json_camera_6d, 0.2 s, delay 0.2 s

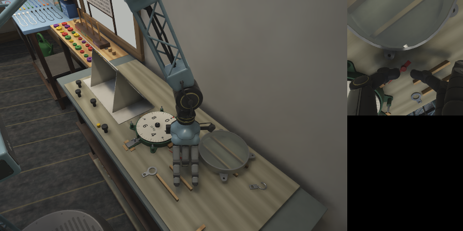R 38 154 834, -1 79 61, 2 61 -79, 23, tips 0 -24 158, 30 123 159, 0 22 160, -30 125 157. Camera 722, 1 -72 -69
{"arm": {"position": [0.038, 0.154, 0.834], "rotation": [1.000, -0.005, 0.023, 0.022, 0.608, -0.794], "gripper": 0.023, "thumb": [0.000, -0.024, 0.158], "index": [0.030, 0.123, 0.159], "middle": [0.000, 0.022, 0.160], "ring": [-0.030, 0.125, 0.157]}}

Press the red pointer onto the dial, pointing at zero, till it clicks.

{"arm": {"position": [0.036, 0.163, 0.842], "rotation": [0.999, -0.011, 0.030, 0.031, 0.608, -0.794], "gripper": 0.023, "thumb": [0.000, -0.024, 0.158], "index": [0.030, 0.126, 0.156], "middle": [0.000, 0.022, 0.160], "ring": [-0.030, 0.124, 0.157]}}
